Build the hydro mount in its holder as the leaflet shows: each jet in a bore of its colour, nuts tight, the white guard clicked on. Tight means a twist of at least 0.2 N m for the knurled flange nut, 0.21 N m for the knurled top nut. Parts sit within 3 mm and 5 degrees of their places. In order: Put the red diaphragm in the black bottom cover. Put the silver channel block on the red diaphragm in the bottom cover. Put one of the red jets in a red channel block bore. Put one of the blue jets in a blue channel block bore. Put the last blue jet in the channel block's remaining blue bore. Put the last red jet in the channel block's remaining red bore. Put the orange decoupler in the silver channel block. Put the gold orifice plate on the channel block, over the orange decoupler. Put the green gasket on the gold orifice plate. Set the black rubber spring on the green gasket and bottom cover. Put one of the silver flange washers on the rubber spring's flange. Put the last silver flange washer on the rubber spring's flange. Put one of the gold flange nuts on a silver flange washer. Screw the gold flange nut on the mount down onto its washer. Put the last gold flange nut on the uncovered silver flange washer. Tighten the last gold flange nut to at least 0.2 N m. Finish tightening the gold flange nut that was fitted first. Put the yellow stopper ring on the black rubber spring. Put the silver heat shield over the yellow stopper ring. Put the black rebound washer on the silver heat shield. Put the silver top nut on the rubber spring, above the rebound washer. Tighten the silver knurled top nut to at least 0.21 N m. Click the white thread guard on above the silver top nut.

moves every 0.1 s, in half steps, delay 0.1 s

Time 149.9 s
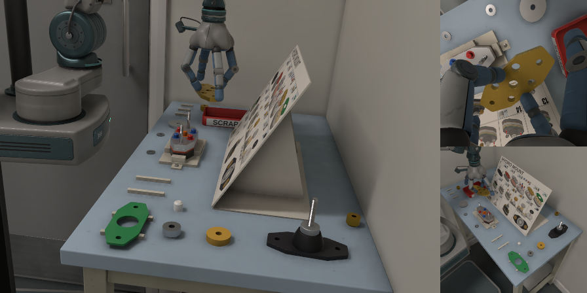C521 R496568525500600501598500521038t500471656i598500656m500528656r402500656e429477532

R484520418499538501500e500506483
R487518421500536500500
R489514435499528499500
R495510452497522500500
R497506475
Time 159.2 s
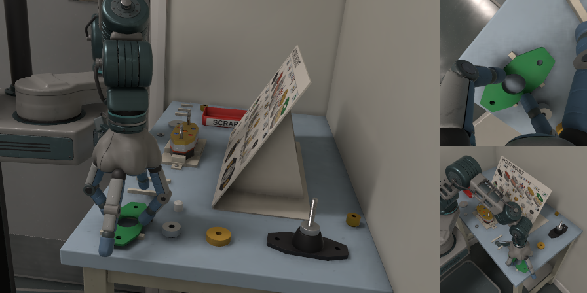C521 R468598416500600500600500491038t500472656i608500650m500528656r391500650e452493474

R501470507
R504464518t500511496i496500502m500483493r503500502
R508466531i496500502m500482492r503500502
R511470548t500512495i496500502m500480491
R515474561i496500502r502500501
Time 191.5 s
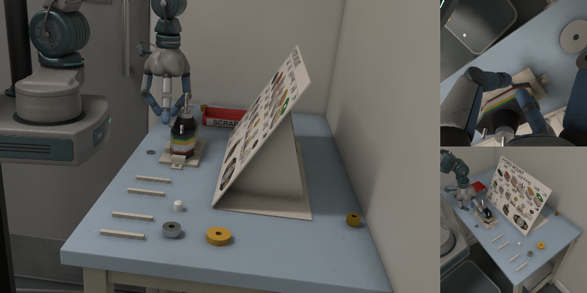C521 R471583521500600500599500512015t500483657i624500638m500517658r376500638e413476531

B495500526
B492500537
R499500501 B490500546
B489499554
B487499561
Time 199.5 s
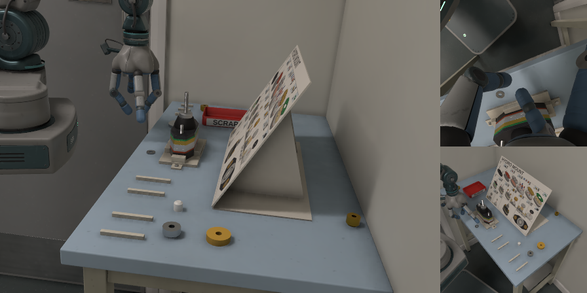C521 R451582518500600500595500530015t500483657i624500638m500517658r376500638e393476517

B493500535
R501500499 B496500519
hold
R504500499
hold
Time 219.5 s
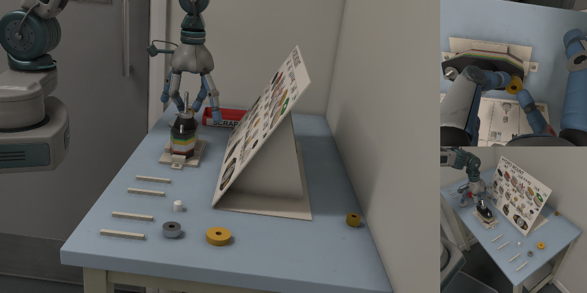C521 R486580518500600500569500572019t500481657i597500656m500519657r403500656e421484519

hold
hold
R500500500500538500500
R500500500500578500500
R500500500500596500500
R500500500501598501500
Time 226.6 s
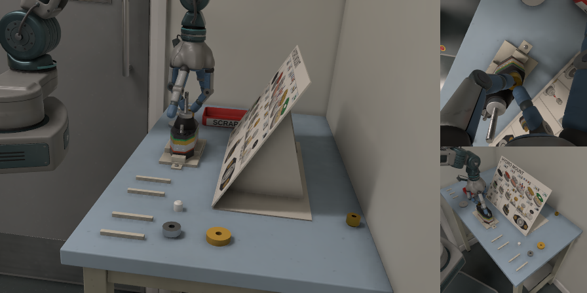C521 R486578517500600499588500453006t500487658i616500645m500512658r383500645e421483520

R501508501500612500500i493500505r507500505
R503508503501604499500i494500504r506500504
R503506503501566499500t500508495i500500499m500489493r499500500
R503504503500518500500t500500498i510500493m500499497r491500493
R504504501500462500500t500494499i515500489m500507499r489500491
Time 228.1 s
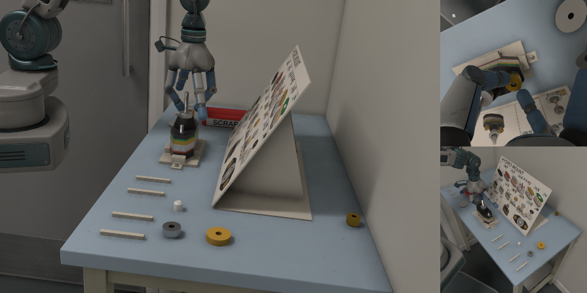C521 R486578518500600500587500549020t500481657i624500638m500520658r376500638e421483519

R500500500499398499500e497508500
R500500500499436499500
R497500500500476500500
R500500500
hold
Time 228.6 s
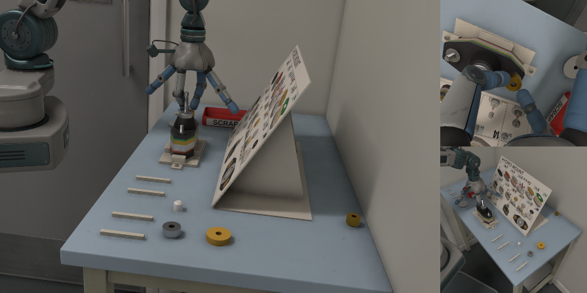C521 R486578518500600500546499589020t500481657i624500638m500519658r376500638e420484519

hold
R500504500t500505500m500495500
R500506500499508501500
R500504500499544501500t500503500m500495500
R501504501500584500500t500502498m500495497
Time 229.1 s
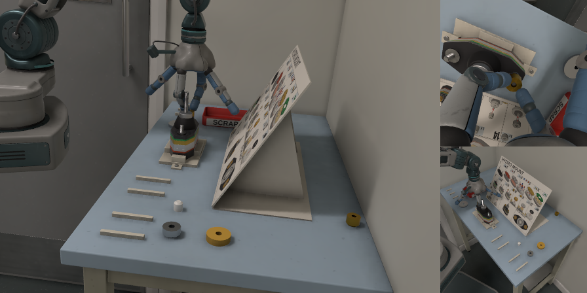C521 R486579518500600500551500586016t500483658i624500638m500518658r376500638e421484519

R500504500500606500500t500505497i498500502m500492495r502500502
R500504500500610500500i496500504r504500504
R500504500500610500500t500506498i495500505m500492497r505500504
R501504501500610500500t500505499i495500504m500494498r505500504
R501504501500610500500t500504498i495500504m500493497r505500504
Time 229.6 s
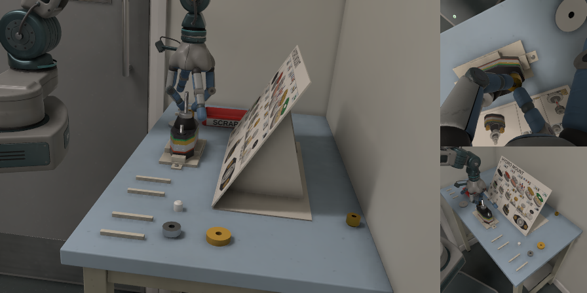C521 R486579518500600500600500510007t500487656i620500642m500513655r380500642e421483520

R501506501500610500500t500505498i495500504m500492496r507500505e499508499
R501506501500608500500t500506497i493500505m500491495r507500505
R501504501501608499500t500507497i493500505m500490495r507500505
R501506501501610499500t500507496i493500505m500488494r507500505
R501504501500602500500i494500504r506500504
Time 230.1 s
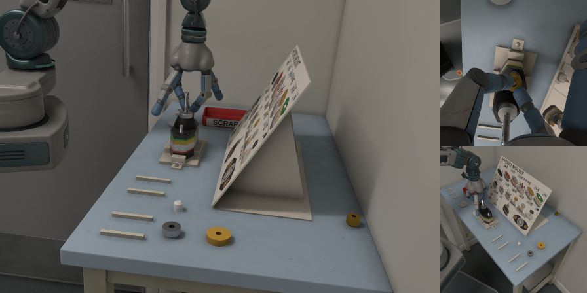C521 R486579518499600500563500422007t500487656i611500648m500513656r389500649e421483519

R501502501500566500500t500504498i501500500m500493496r499500500
R501500501500518500500t500498500i510500493m500501499r489500492
R501500501501460499500t500494502i511500492m500506502r488500491
R503500500500416500500t500493502m500507502r491500493
R501500499500396500500i506500495m500507502r494500495
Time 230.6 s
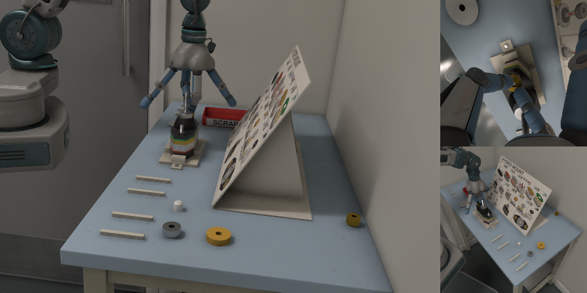C521 R486579518500600500548500412012t500483657i617500645m500515656r383500644e421483520

R500500500500392500500t500498500i506500495r494500495e497506500
R500500500500392500500i505500495m500501500
R500500500500392500500
R500500500500392500500
R500500500500392500500r499500499
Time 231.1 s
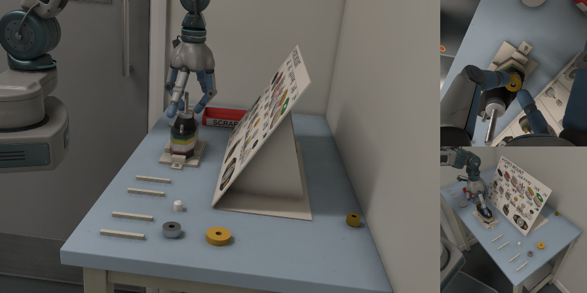C521 R486579518500600500600500492021t500480657i623500639m500520657r377500639e421483520

R500500500500392500500
R500500500500392500500t500504500m500495500
R500500500500392500500e497504500
R500500500500400500500t500504500m500495500
R500502500500436500500t500499500m500495500
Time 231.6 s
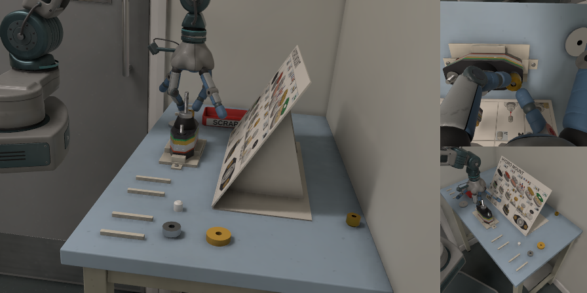C521 R486579518500600500562500578014t500483657i624500638m500516657r376500638e420484519

R501506499500482500500t500501499m500498499
R500506500500540500500t500505498i499500501m500492496r502500501
R500504500499586501500t500508497i495500504m500490494r505500504
R500504500499608501500i493500506m500489494r507500506
R500506500500612500500t500505497i493500506m500491495r507500505
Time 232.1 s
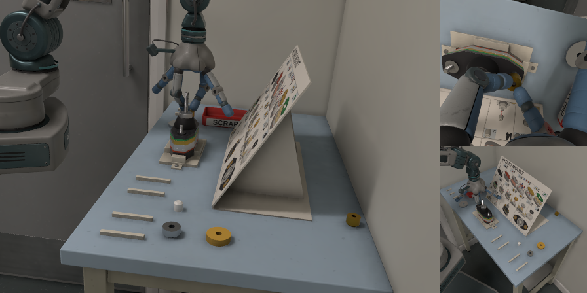C521 R486579518500600500570500572006t500487656i622500640m500512656r378500640e421483520

R500506500500610500500t500506497i493500505m500490495r507500505e499504499
R500504500500610500500t500507497i493500505m500488494r507500505
R500504500500612500500i493500505r507500505
R500504500500612500500i493500505r507500505
R501506501500610500500i493500505r507500504
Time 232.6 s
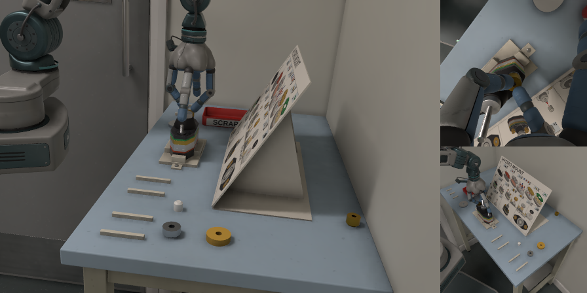C521 R486579518500600500596500471005t500487656i611500649m500511656r389500648e421483520

R501506501500610500500i494500504r507500504
R501506501500610500500i497500502r508500504
R501504501501604499500i499500500
R501502501501566499500t500504498i505500496m500493496r497500499
R501500501500520500500t500498500i514500490m500502499r485500491
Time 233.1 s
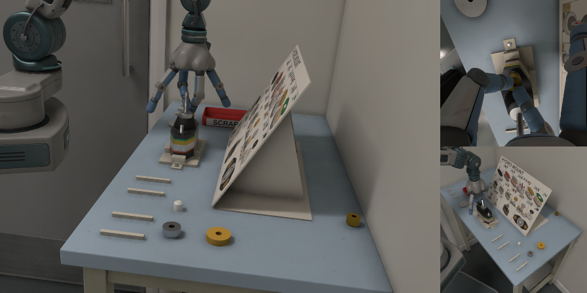C521 R486579518499600500539500408005t500487656i605500653m500511656r399500654e421483520

R503500503500462500500t500494501i517500487m500507501r484500490
R501500501500418500500t500493502i514500489m500508502r484500488e496506499
R500500500500396500500i508500493m500507502r488500491
R500500500500392500500
R501500501500392500500m500501500
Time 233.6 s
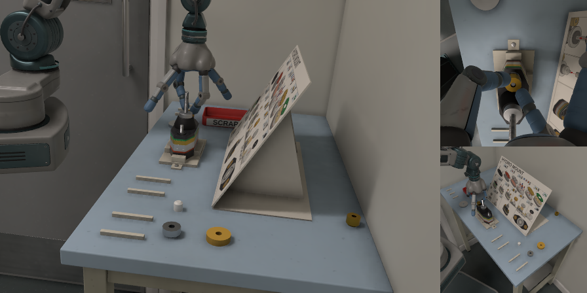C521 R486579518500600500578500437019t500480658i623500639m500519657r378500640e421483520

R500500500500392500500
R499500499500392500500
R501500499500392500500e496508499
R500500500500392500500
R497500500500392500500
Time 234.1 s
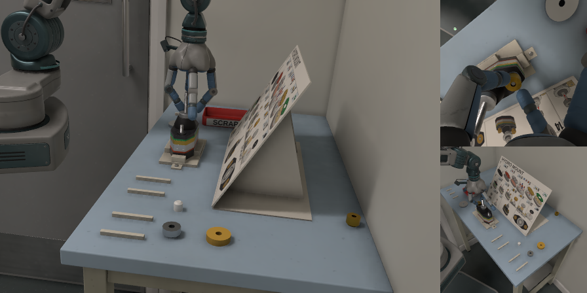C521 R486579518500600500595500530020t500480658i624500638m500519657r376500638e420484519

R500500500500392500500
R503500500500398500500
R500500500500436500500
R500500500500476500500
hold
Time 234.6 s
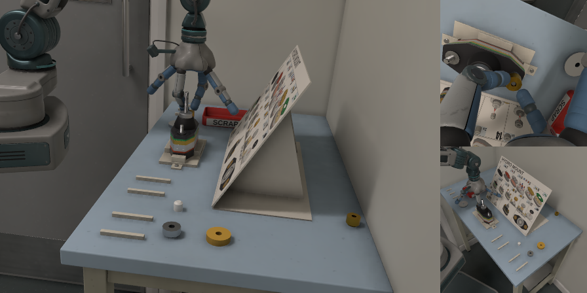C521 R486579518500600500546500589020t500480658i624500638m500519657r376500638e421484519

hold
R500502500t500506500m500496500
R500506500499508499500
R500504500500544500500t500506499m500496500
R499502501500584500500t500503499m500498499
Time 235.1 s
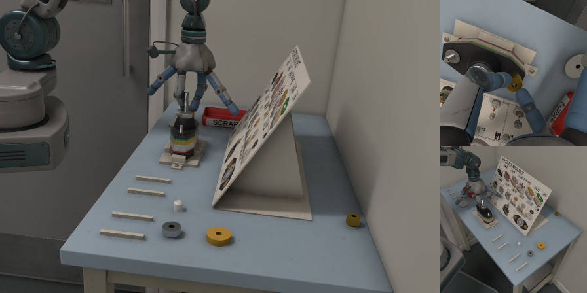C521 R486579518500600500557500582014t500484658i624500638m500517658r376500638e421483520

R500504503500606500500t500506497i498500502m500492496r502500502
R500504503500610500500i496500504r504500504
R501504501500610500500i495500504r505500504e500504500
R501504501501608501500t500505498i493500505m500495498r505500504
R501506501501608499500t500505498i493500505m500494497r505500504
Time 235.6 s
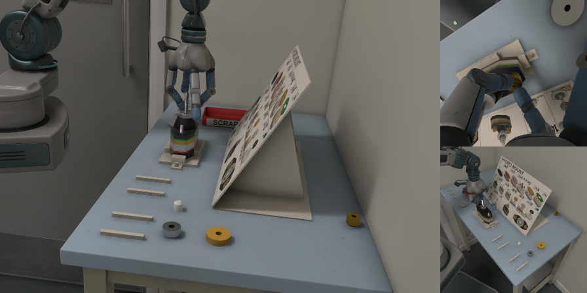C521 R486579518500600499600500500007t500487656i618500643m500513656r381500642e421484520

R501506501501610499500t500506497i493500505m500492496r507500505
R501506501500610500500i495500504m500491496r507500505
R501504501500610500500t500507497i494500504m500490495r507500505
R501504501500610500500t500508496i493500504m500489494r507500505
R501504501501602499500i494500504r506500504e497504497
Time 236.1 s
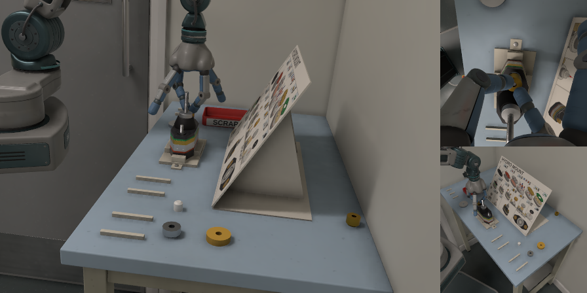C521 R486579518499600499555500416007t500487656i609500649m500513656r390500649e421483520

R503502500501564499500t500504497i501500500m500493496r499500500
R503500500501518499500t500498500i509500494m500500499r490500492
R503500500500462500500t500494501i514500490m500506501r487500491
R501500501500416500500t500493502i513500490m500507502
R500500500500396500500t500493501i509500492r494500495
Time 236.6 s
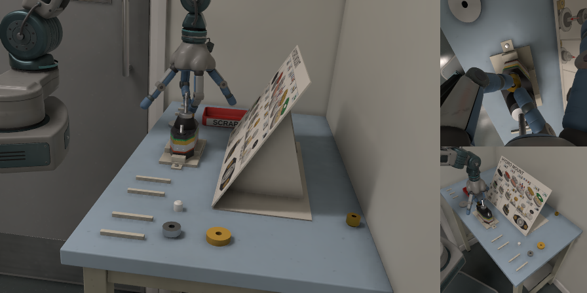C521 R486579518500600500556500417015t500483657i619500642m500517656r381500643e421483520

R500500500500392500500t500497500m500503501r495500495
R500500500500392500500i503500498r496500496
R500500500500392500500t500501500e497504500
R499500499500392500500
R499500499500392500500
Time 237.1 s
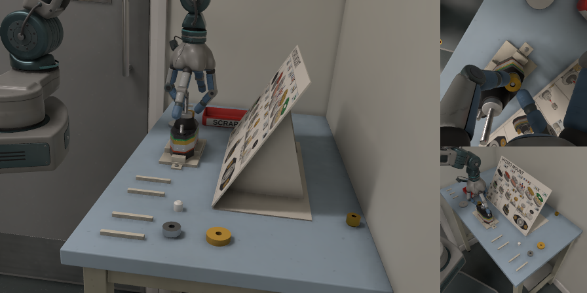C521 R486579518500600500600500501020t500480657i624500638m500520657r376500638e421483520

R500500500500392500500
R501500501499392501500t500504500m500495500
R500500500500392500500e496508499
R500500500500398500500t500504500
R499502499499436499500t500505500m500495500
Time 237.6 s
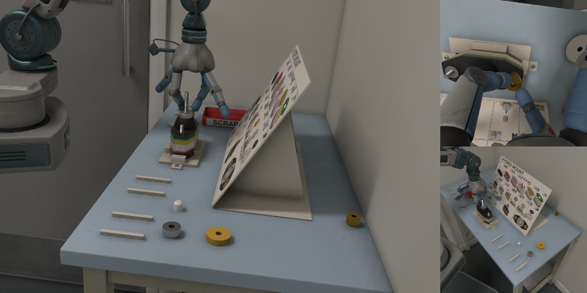C521 R486578518500600500555500583013t500484657i624500638m500516657r376500638e420484519

R501508501500484500500m500495500
R500506500500540500500t500505500m500495500
R500508500500584500500t500506500m500494500
R500508500499606501500t500507499m500493499
R501510501499612501500t500508499m500492499
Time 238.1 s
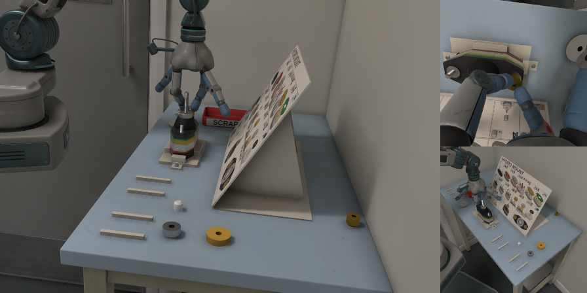C521 R486578518500600499582500557007t500488659i624500638m500513659r376500638e420483520

R500512500501612501500t500505497m500493496
R500512500501610501500t500509494i497500502m500489493r503500503
R501512501500610500500t500512492i493500506m500483489r506500505
R501510501500612500500t500513493m500482490r507500506
R501510501500612500500i493500505r507500505e501506499
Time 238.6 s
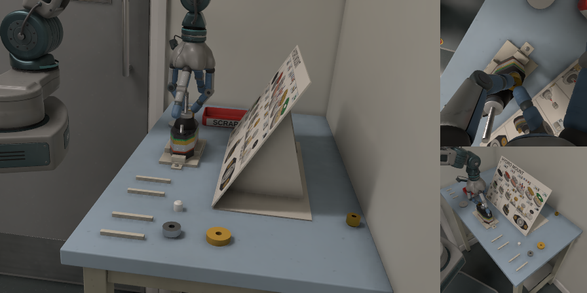C521 R486578518500600499592500462006t500487658i619500642m500512658r381500642e421483520

R501510501500610500500i493500505r507500505e499510499
R501510501500610500500i493500505r507500505e501506499
R501508501501604499500i494500504r506500504
R501506501501566499500t500508495i500500501m500488493r500500501
R501504501500520500500t500500498i508500494m500499497r492500494
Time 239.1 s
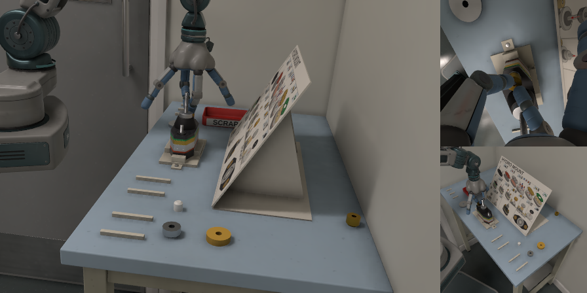C521 R486578518500600500531500405006t500488658i611500648m500512658r389500648e420483519

R503504500500462500500t500494499i512500491m500506499r487500490
R503504500500418500500t500493500m500508500r491500492
R500502500500396500500t500492501i506500494m500508501r494500495
R499500501500392500500t500494500m500504500
R500500500500390500500t500499500m500501500
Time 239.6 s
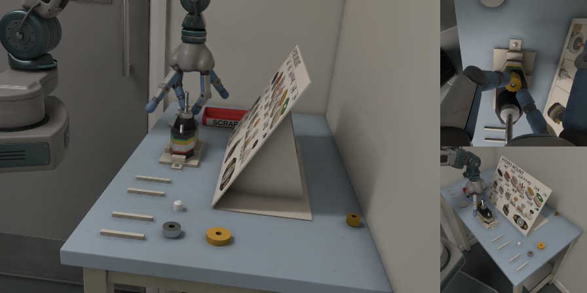C521 R486579518500600500578500437020t500480658i623500639m500520657r377500639e421483520

R501500499500392500500
R500500500500392500500e500504500
R500500500500392500500t500501500
R500500500499392501500
R500500500499392501500
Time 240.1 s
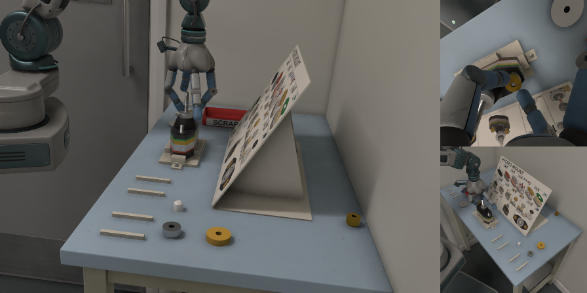C521 R486579518500600500592500540021t500480658i624500638m500520657r376500638e421483520

R500500500500392500500e496506499
R500500500500400500500
R499500499500436500500
R500500500500476500500
R500500500
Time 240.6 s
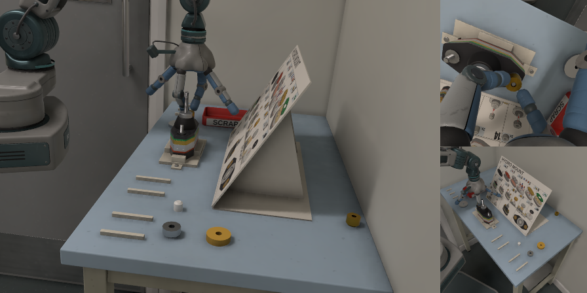C521 R486579518500600500546500589021t500480657i624500638m500520657r376500638e420484519

hold
hold
R503502500t500505500m500495500
R500504500500508500500
R500504500500544500500t500505500m500495500
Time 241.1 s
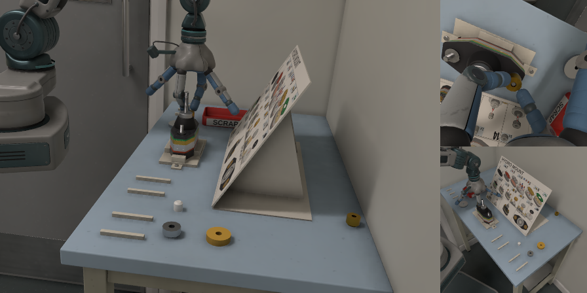C521 R486579518500600500547500588017t500482658i624500638m500518658r376500638e420484519

R500504500500582500500t500502499m500497499
R500504500500604500500t500505497i498500501m500492496r502500502
R500504500500610500500i496500503r504500504
R500504500500610500500t500507497i494500505m500491496r505500504
R499504501501610501500i494500505m500493497r505500504
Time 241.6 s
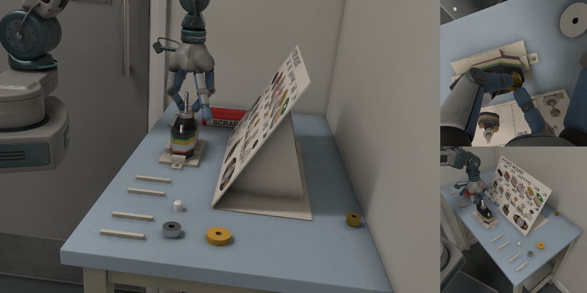C521 R486579518500600499598500520007t500487656i620500641m500512656r379500641e421483520

R501504501501610501500t500505498i494500505m500493497r505500504e501504499
R501504501500608500500t500506498i493500505m500492496r507500505
R501504501500608500500t500506497i493500505m500491495r507500505
R501504501500610500500t500507496i493500505m500489494r507500505
R501506501501610499500t500508496i493500505m500488494r507500505
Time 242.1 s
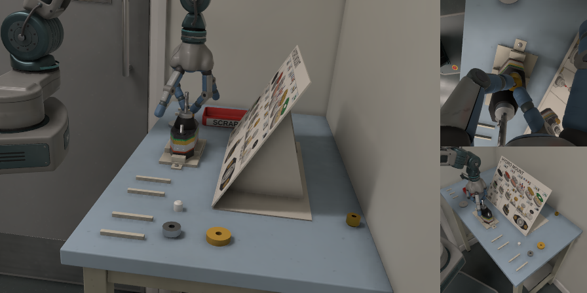C521 R486579518499600500570500429006t500487656i611500648m500512656r388500648e421483520

R501504501501602499500t500508496i494500504r506500504
R501502501500564500500t500505498i501500499m500493496r499500500
R501500501500518500500t500498500i511500492m500501499r490500492
R501500501500462500500t500494501i516500488m500506501r484500488
R503500500500416500500t500493502i513500490m500507502e499506499
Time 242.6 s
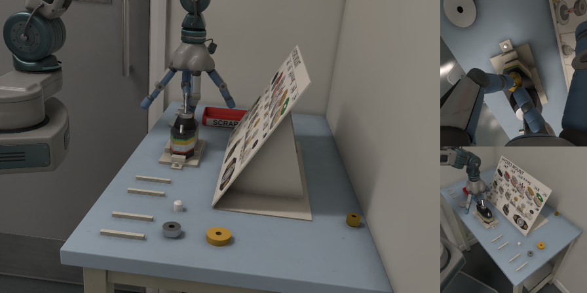C521 R486579518500600500540500408009t500485656i615500645m500514656r384500645e421483520

R501500499500396500500i509500493r494500495
R500500500500392500500m500503501r496500497
R500500500500392500500
R500500500500392500500
R500500500500392500500
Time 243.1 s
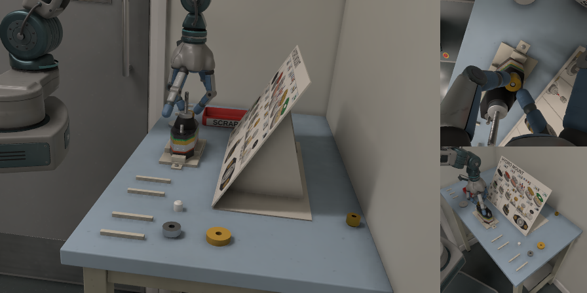C521 R486579518500600500598500481020t500480658i624500638m500519658r376500639e421483520

R500500500500390500500e497504500
R500500500500390500500
R499500501500392500500t500506500m500495500
R500500500500394500500
R501500499500400500500t500506500m500495500
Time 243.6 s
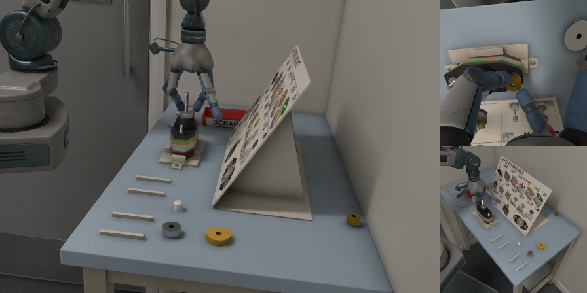C521 R486579518500600500569500572013t500484658i624500638m500516658r376500638e421483520

R500502500500436500500t500499499m500495500
R501508501500482500500m500495500
R501508501499540501500m500494500e501506501
R499506499499586501500t500499500m500495500e500508500
R497506497499608501500m500495500
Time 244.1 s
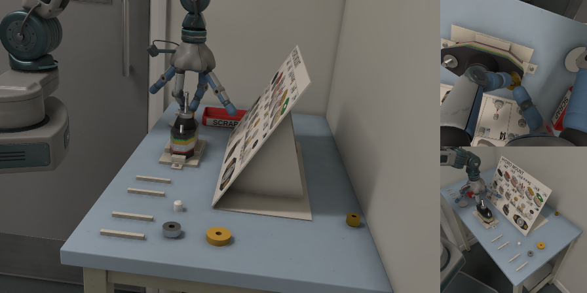C521 R486579518500600500570500572009t500483657i624500638m500511658r376500638e421484520

R497508497500612500500t500502499m500496498
R499508496500612500500t500506497i498500502m500490494r502500502
R497508494500612503500t500510495i494500505m500486491r506500505
R496508496500612503500i493500506m500485491r507500506
R496506499500612503500i493500506r507500506
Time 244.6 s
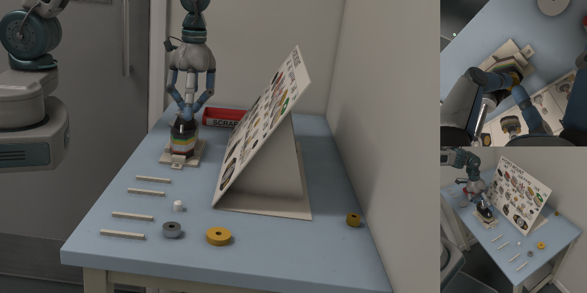C521 R487579518501600500598499481006t500485657i620500642m500509657r381500642e421483520

R496506499500610503500t500510496i493500505r507500505e501508499
R494506500501610501500i493500505r507500505
R494506500500610500500i493500505r507500505
R496506501501604501500i494500504r506500504
R497504503500568503500t500506497i501500500m500490494r499500500
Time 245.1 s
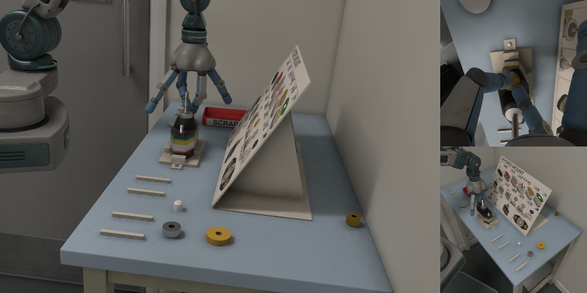C521 R486579517500600500539500408005t500485657i610500649m500510657r390500649e421483519

R497502503500520503500t500500499i509500493m500501498r491500493
R499502504500460500500t500496500i512500491m500509500r486500489
R497502503500416500500t500494501i511500490m500510500r488500490
R500500500500396500500t500495501i506500495m500510501r494500495
R501500499501392501500i504500496r497500497
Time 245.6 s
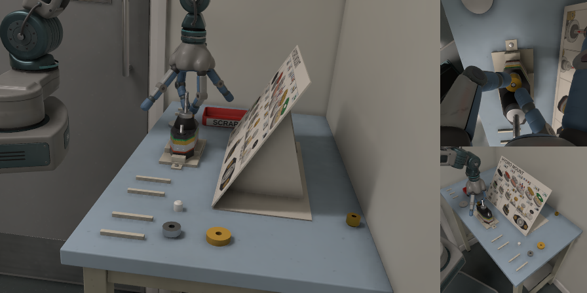C521 R486579518500600500571500430019t500481657i622500640m500519657r377500639e421483520

R500500500501392501500m500501500e499504499
R499500499500392500500m500499500
R500500500500392500500
R501500499500392500500
R500500500500392500500
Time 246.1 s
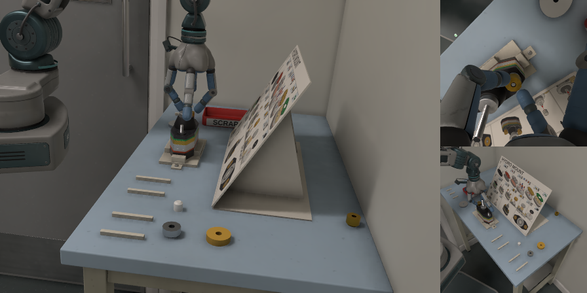C521 R486579518500600500599500511021t500480657i624500638m500520657r376500638e421483520

R499500501499392499500
R500500500499392499500e494508500
R500500500500400500500
R499500499500436500500
hold
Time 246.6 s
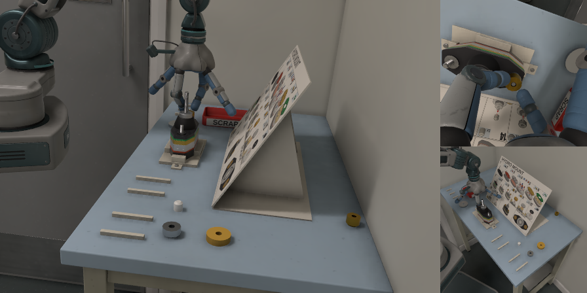C521 R486579518500600500550500587020t500480657i624500638m500520657r376500638e420484519

hold
hold
R500502500499500501500t500504500m500496500
R501504501499506501500
R500504500500544500500t500504500m500496500
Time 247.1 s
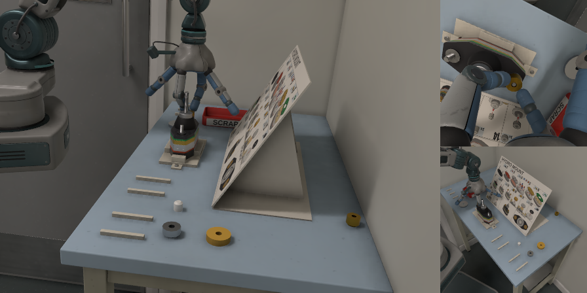C521 R486579518500600499547501588016t500483657i624500638m500517657r376500638e421484520

R500502500500584500500t500501499m500499499
R499502501500604500500t500504497i498500501m500493496r501500501
R500502500500610500500i496500503r504500503
R500502500501610499500t500504498i494500505r505500504
R500504500500608500500t500503499i494500505m500495498r505500505
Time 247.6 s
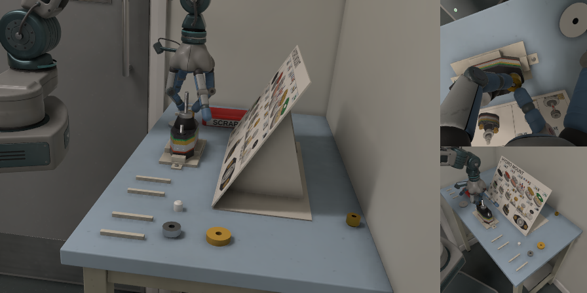C521 R486579518500600499596500529008t500486655i621500640m500513655r379500640e421484520

R500502500501608501500t500503499i494500505m500495498r507500505
R500502500501608501500t500504499i493500505m500494497r507500505e497504497
R500504500500608500500i493500505m500493496r507500505
R500504500500608500500t500505498i493500505m500491496r507500505
R500504500500608500500t500505497i493500505m500490495r507500505
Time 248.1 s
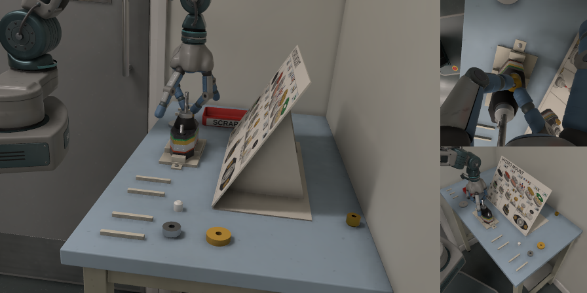C521 R486579518499600500577500436007t500487655i612500648m500513655r388500647e421484520

R500502500500602500500t500506497i494500504r506500504
R500500500500564500500t500503499i501500499m500494497r499500499
R500498500500516500500t500498501i511500492m500501500r489500492
R500498500501460499500t500494502i514500490m500506502r486500490
R500498500501416499500i513500490m500507502r487500490
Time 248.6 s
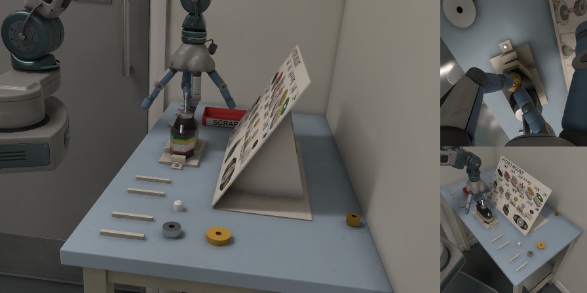C521 R486579518500600500540501408010t500485656i615500645m500514656r385500645e421483519

R500500500500396500500i509500493r491500493e497506500
R500500500500392500500m500503501
R500500500500390500500
R501500499500392500500
R501500499500392500500
